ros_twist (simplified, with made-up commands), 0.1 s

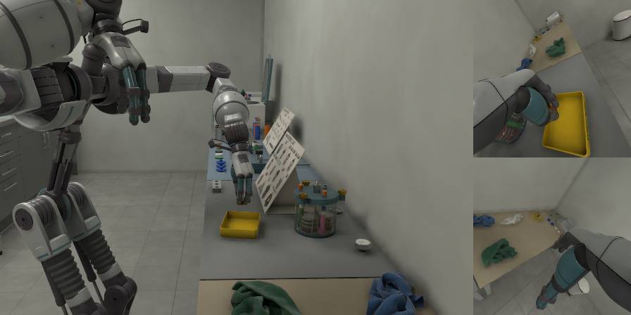R 460 -386 1298, -1 1 -100, 75 -66 -1, 119, tips 21 -14 152, 30 130 154, 6 130 155. L 545 180 916, 1 -2 -100, -61 79 -2, 5, tips 22 -44 153, 34 -68 154, 9 -71 155. Base. Camera 953 -1176 1417, -29 93 -24, 95 30 1

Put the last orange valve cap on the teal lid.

right_twist: {linear: {x: 0.000, y: 0.000, z: 0.000}, angular: {x: 0.00, y: 0.00, z: 0.00}}
right_gripper: {position: 0.119}
right_thumb: {thumb_x: 0.000, thumb_y: 0.000, thumb_z: 0.000}
right_index: {index_x: 0.000, index_y: 0.000, index_z: 0.000}
right_middle: {middle_x: 0.000, middle_y: 0.000, middle_z: 0.000}
left_twist: {linear: {x: 0.198, y: 0.090, z: 0.112}, angular: {x: -0.01, y: -0.02, z: 0.50}}
left_gripper: {position: 0.000}
left_thumb: {thumb_x: 0.000, thumb_y: 0.000, thumb_z: 0.000}
left_index: {index_x: 0.000, index_y: 0.000, index_z: 0.000}
left_middle: {middle_x: 0.000, middle_y: 0.000, middle_z: 0.000}
cmd_vel: {linear: {x: 0.000, y: 0.000}, angular: {z: 0.00}}
